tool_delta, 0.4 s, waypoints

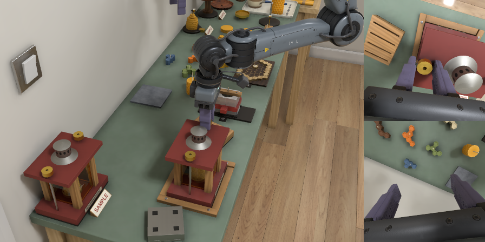R -19 601 1498, 0 100 0, 29 0 -96, 94. L 66 698 923, 0 100 0, -28 0 -96, 33. Base. Camera 869, 0 60 80, 100 0 0

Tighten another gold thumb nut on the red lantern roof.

R500500500 L500500500500500392500 B500500500
